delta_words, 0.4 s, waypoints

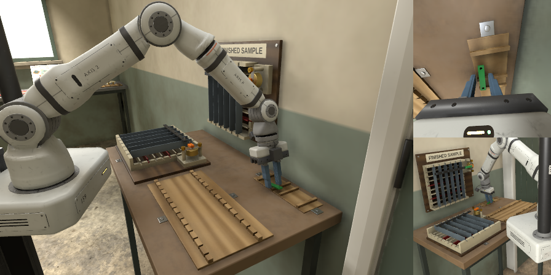R 195 411 697, 14 97 -21, 91 -4 41, 28. Base. Camera 423, -1 34 94, 100 3 0

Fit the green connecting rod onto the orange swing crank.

R right 0 close 28 B500500500
